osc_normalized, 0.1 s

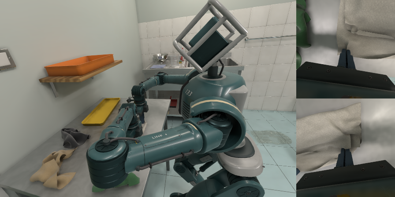R 398 -74 834, 0 1 -100, -7 -100 -1, 2. L 369 137 833, 1 0 -100, -13 -99 0, 2. Base. Camera 121 606 1330, 28 -86 -42, -96 -26 -10

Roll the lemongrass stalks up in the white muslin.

[-0.003, 0.000, 0.013, 0.000, 0.000, 0.000, 0.95, 0.000, 0.000, 0.003, 0.000, 0.000, 0.000, 0.95, 0.000, 0.000, 0.000]
